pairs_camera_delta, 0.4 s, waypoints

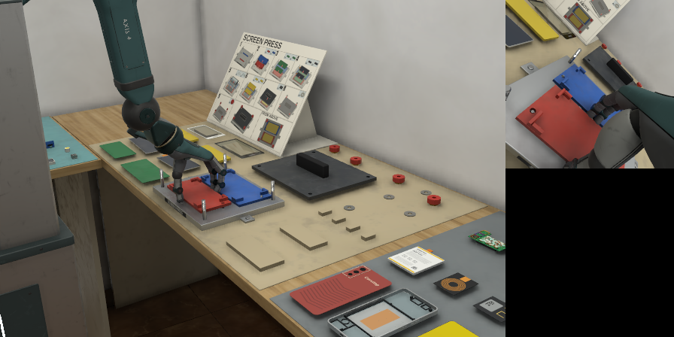R -122 51 1367, 6 94 35, 85 -23 47, 70, tips 15 4 125, 21 89 125, 4 89 125. Base. Camera 568, -3 -93 -36

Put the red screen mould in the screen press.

position x=+0 y=+2 z=+1 rotation rx=-0.1 ry=-0.2 rz=+0.3 grip=+6 thumb thumb_x=+0 thumb_y=-3 thumb_z=+0 index index_x=+0 index_y=+3 index_z=+0 middle middle_x=+0 middle_y=+3 middle_z=+0 | base forward=+0 left=+0 turn_left=+0.0
